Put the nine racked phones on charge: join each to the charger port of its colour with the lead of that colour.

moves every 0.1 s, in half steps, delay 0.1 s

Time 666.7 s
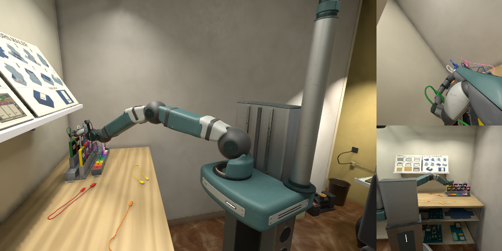C512 R339568497403517482482496598000t518536606i518557609m506545563e468528442

hold
R500514504498500502500
R502524506496502502500
R502520506t501506497
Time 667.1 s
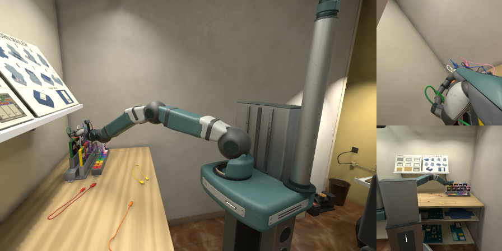C512 R339569497403516482482497598000t518536606i518557609m506545563e467529442

Ri502493496
Ri501493496
Rt500505498
hold
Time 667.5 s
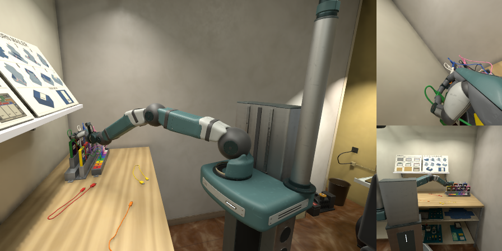C512 R339572498403516483482498598000t518536606i518557609m506545563e467530442

Ri501494497
hold
hold
R498500500
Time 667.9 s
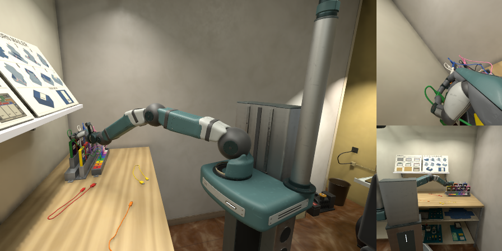C512 R339572498403516483482498598000t517536606i518557609m506545563e467530442

R498502500
R498506500
R500506500
R500508500
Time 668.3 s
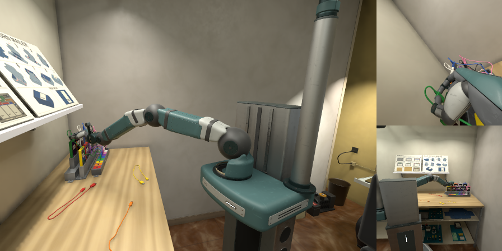C512 R339572498403516483482498598000t517536606i518557609m506545563e467531442

hold
R498508500
R498508500
R500508498
